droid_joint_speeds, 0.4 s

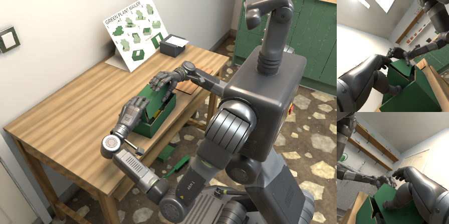R joints 15 15 -12 102 113 -68 -71, 389 -9 1000, 6 90 -42, 3 42 91, 83, tips 15 -2 124, 21 96 125, 4 95 125, -12 97 122, -28 96 107. L joints 13 19 -2 99 111 -75 -81, 414 89 965, 22 -82 -52, 5 54 -84, 74, tips 15 -8 124, 21 -98 125, 4 -96 125, -13 -96 122, -28 -97 106. Torso joints 317. Base. Camera -131 748 1767, 39 -61 -69, -84 -53 0

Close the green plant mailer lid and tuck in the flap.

[-0.07, -0.01, 0.00, -0.02, 0.01, -0.03, -0.09, 0.13, 0.000, 0.000, 0.000, 0.000, 0.000, 0.000, 0.000, 0.000, 0.000, 0.000, 0.000, 0.000, 0.000, 0.000, 0.000, 0.01, 0.11, -0.13, 0.30, -0.41, 0.15, 0.12, 0.03, 0.003, -0.001, 0.000, -0.002, 0.003, -0.001, 0.000, 0.000, 0.000, 0.000, 0.000, 0.000, 0.000, 0.000, 0.000, 0.000, 0.000, 0.000, 0.000]
